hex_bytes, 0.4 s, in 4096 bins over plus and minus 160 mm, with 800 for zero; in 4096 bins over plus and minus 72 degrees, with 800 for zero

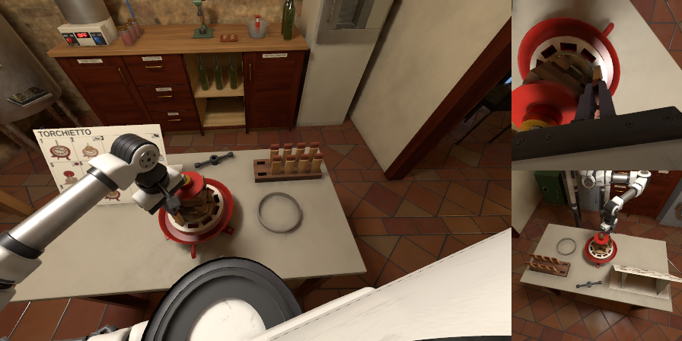R -237 504 272, 0 100 0, -52 0 -86, 8. Base. Camera 694, 0 77 63, 100 0 0

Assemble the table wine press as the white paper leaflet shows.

8038037FF800800800C95800800800
